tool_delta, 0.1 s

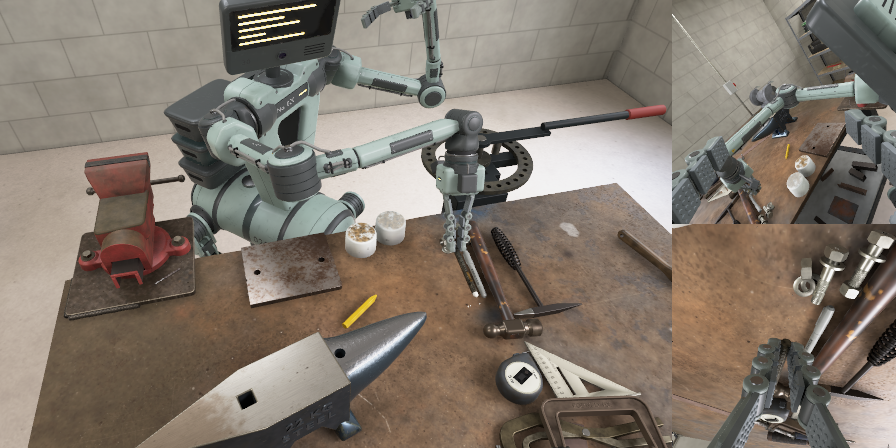R 248 709 688, 3 90 -42, 99 4 15, 10. L 116 407 1097, -47 7 -88, -82 34 46, 116. Camera 782, 0 69 72, 100 0 0

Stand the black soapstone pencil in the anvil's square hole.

R470478495503499484490 L500500500
